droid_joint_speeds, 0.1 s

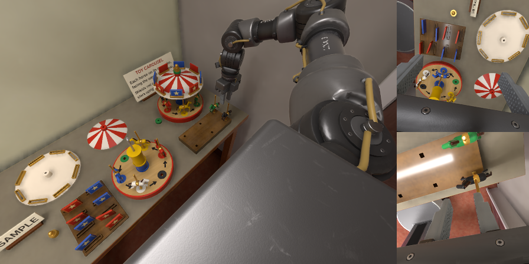R joints 103 68 -127 88 -65 6 -67, 448 -576 193, 0 1 -100, -5 -100 -1, 32. L joints 123 15 -126 80 -70 36 -121, 600 199 423, 0 0 -100, 100 -3 0, 110. Torso joints 869. Base. Camera 102 -53 757, 43 -43 -80, -71 -71 0

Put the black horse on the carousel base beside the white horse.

[-0.46, -0.06, 0.20, -0.34, 0.18, 0.04, -0.29, 0.71, -0.01, 0.00, 0.01, -0.01, -0.02, -0.01, -0.01, 0.00, 0.000, 0.000, 0.000, 0.00]
